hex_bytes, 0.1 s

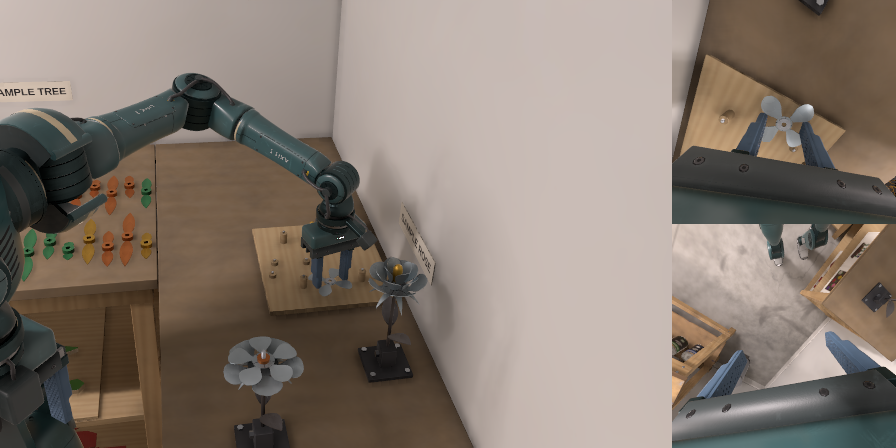R -265 558 432, 0 100 0, 47 0 88, 110. L 43 835 1074, 0 100 0, -88 0 -48, 46. Base. Camera 1800, 4 55 83, 100 -6 0

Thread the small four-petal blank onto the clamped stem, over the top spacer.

8008008008008008000008208A672F7F87ED7B69FE800800800
